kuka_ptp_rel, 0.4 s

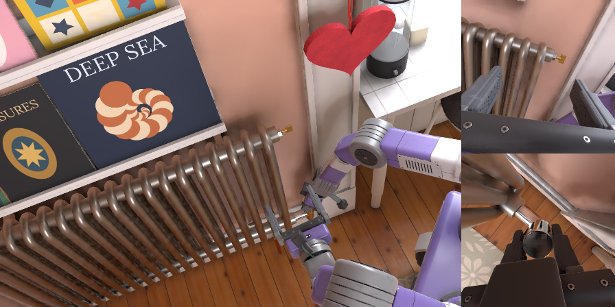R joints 8 96 -16 64 -102 1 90, 537 -184 360, 31 3 -95, 9 -100 0, 38. L joints -7 32 -13 141 133 71 2, 462 29 871, 72 -69 -8, -68 -72 10, 94. Torso joints 48. Camera 178 442 1972, 37 -37 -85, -88 -44 -18

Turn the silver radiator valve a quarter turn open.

R: PTP_REL {A1 0.84, A2 -0.20, A3 1.04, A4 -0.01, A5 -1.90, A6 0.09, A7 -1.96}
R: GRIP(28.9)
